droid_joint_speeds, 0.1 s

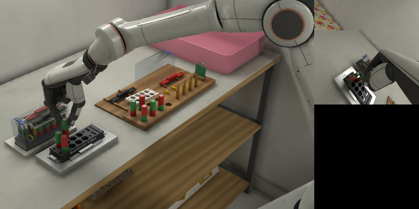R joints -34 24 90 -1 31 -17, 637 427 902, 3 3 -100, 79 62 5, 4, tips 21 48 176, 23 82 178, 10 64 89, -14 61 80, -31 59 72. Torso joints 393. Camera -342 787 1604, 70 -47 -54, -54 -84 4

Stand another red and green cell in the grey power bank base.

[-0.04, 0.05, -0.05, -0.21, 0.07, 0.15, 1.00, 0.000, 0.000, 0.000, 0.000, 0.000, 0.000, 0.000, 0.000, 0.000, 0.000, 0.000, 0.000, 0.000, 0.000, 0.000, 0.000]
